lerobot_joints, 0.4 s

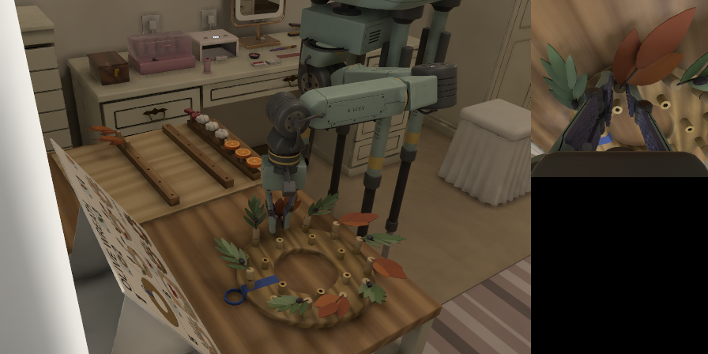R joints -83 107 88 109 74 87 -75, 641 210 56, 0 0 -100, -76 66 0, 17. Torso joints 589. Base. Camera 1293 723 672, -65 -55 -52, -67 74 5
{"j1.pos": -83.0, "j2.pos": 106.7, "j3.pos": 87.5, "j4.pos": 109.2, "j5.pos": 73.5, "j6.pos": 86.9, "j7.pos": -75.1, "grip.pos": 14, "t1.pos": 588.7, "forward.pos": 0.0, "left.pos": 0.0, "turn_left.pos": 0.0}

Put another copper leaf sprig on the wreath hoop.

{"j1.pos": -83.0, "j2.pos": 111.2, "j3.pos": 81.6, "j4.pos": 105.9, "j5.pos": 67.6, "j6.pos": 91.8, "j7.pos": -73.3, "grip.pos": 14, "t1.pos": 588.8, "forward.pos": -0.2, "left.pos": -0.1, "turn_left.pos": 0.0}
